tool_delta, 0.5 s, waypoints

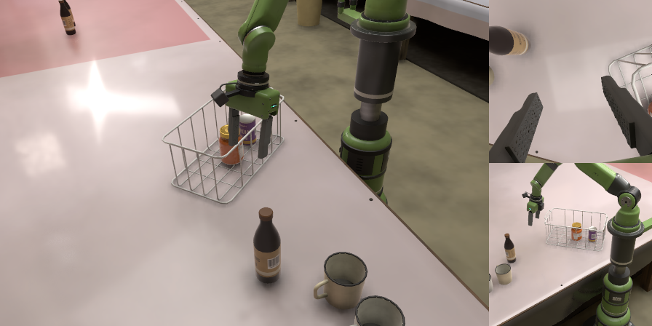R -22 492 720, -13 98 -15, -77 0 64, 72. Camera 723, -3 59 80, 100 6 0

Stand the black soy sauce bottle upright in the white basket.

R593375531503510487500
